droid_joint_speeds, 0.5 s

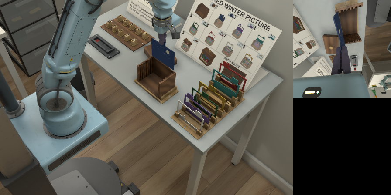R joints 25 23 23 108 -31 61 -100, 514 -60 236, -1 -4 -100, -100 0 1, 1. Torso joints 510. Camera -168 -731 1040, 42 48 -77, 74 -67 -1

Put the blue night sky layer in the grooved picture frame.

[-0.03, 0.04, -0.02, 0.06, -0.01, -0.12, 0.10, 1.00, 0.000]
